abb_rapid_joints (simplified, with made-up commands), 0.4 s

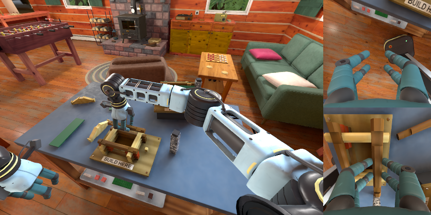R joints 82 9 -82 62 -101 92 -89, 555 -30 105, 1 0 -100, 78 -62 1, 16, tips 19 -16 130, 19 17 131, -19 16 131, -19 -16 131. L joints 86 70 -84 128 -90 92 -54, 381 244 139, 0 0 -100, -37 -93 0, 31, tips 18 24 131, 19 -23 131, -19 -24 131, -19 24 131. Torso joints 666. Base. Head -23 42. Camera 131 -31 573, 68 -29 -67, -39 -92 0
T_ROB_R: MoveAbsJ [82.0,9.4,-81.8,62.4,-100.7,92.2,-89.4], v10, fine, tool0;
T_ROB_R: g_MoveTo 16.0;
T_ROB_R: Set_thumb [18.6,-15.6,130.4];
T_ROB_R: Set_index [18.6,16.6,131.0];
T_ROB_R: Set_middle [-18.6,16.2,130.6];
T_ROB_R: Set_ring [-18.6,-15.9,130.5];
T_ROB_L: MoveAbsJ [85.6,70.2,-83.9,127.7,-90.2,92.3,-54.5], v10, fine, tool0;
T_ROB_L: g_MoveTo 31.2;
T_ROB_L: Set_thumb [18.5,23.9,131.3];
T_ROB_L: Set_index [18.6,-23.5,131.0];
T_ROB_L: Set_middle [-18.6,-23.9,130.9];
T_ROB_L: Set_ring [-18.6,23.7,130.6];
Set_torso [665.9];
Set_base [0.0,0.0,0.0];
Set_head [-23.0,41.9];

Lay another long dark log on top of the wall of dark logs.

T_ROB_R: MoveAbsJ [80.1,9.2,-82.9,61.8,-101.7,90.0,-89.5], v50, fine, tool0;
T_ROB_R: g_MoveTo 1.5;
T_ROB_R: Set_thumb [18.7,-6.6,127.3];
T_ROB_R: Set_index [18.6,1.1,124.7];
T_ROB_R: Set_middle [-18.6,1.6,124.5];
T_ROB_R: Set_ring [-18.6,-0.7,124.2];
T_ROB_L: g_MoveTo 31.4;
T_ROB_L: Set_thumb [18.5,24.0,130.9];
T_ROB_L: Set_index [18.6,-23.8,130.6];
T_ROB_L: Set_middle [-18.6,-23.6,130.8];
T_ROB_L: Set_ring [-18.6,24.6,130.6];
Set_base [0.1,-0.2,0.0];
